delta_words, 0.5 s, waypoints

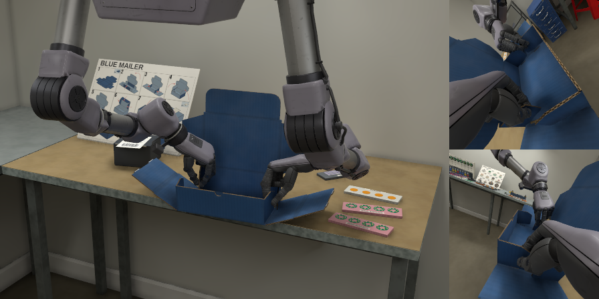R 123 566 1295, -34 92 -20, -86 -22 46, 0, tips 15 40 124, 21 52 125, 5 53 125, -11 40 59, -27 38 53. L -59 566 1412, 1 95 30, -100 -2 8, 0, tips 15 -39 124, 21 -52 125, 5 -51 125, -12 -43 55, -28 -40 51. Base. Camera 1415, 0 32 95, 100 -1 0

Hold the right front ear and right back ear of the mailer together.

R right 1 down 9 away 2 tipnear 1t503524490i499487494m500490494r500501497l500501499 L away 2 tipaway 0t503478490i499511495m500512493r500500500l500500501 B500500500
